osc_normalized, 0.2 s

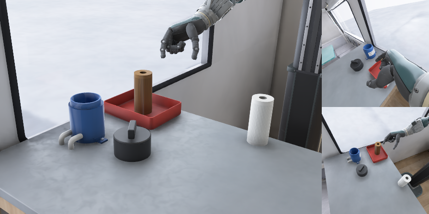R 339 -259 1012, 66 38 -65, 50 -87 0, 48, tips 15 3 124, 15 90 126, 6 43 74, -10 41 65, -22 39 58. Base. Camera 1200 313 1298, -74 -54 -40, -60 80 2

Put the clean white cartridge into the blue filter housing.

[-0.058, 0.303, -0.009, -0.002, 0.001, 0.150, -0.02, 0.000, 0.000, 0.000, 0.000, 0.000, 0.000, 0.000, 0.000, 0.000, 0.000, -0.006, 0.004, 0.005, -0.001, 0.007, 0.000, 0.000, 0.000]
